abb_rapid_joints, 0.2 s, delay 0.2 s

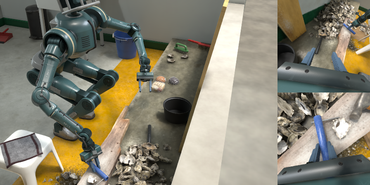R joints 5 57 -37 72 46 -38 -138, 384 -514 228, 31 -15 -94, -44 -90 0, 23. L joints 59 44 -94 95 -83 17 -39, 476 54 415, 29 -75 -60, -93 -36 0, 55. Torso joints 9. Camera 943 -1464 1453, -27 79 -55, 94 33 2
T_ROB_R: MoveAbsJ [4.8,56.8,-37.2,72.0,45.5,-37.6,-138.2], vmax, fine, tool0;
T_ROB_R: g_MoveTo 23.5;
T_ROB_L: MoveAbsJ [59.2,44.1,-94.3,95.2,-82.8,17.1,-38.7], vmax, fine, tool0;
T_ROB_L: g_MoveTo 54.9;
Set_torso [9.1];

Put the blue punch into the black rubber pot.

T_ROB_R: MoveAbsJ [4.3,63.9,-34.7,86.9,45.2,-47.9,-129.0], vmax, fine, tool0;
T_ROB_R: g_MoveTo 0.1;
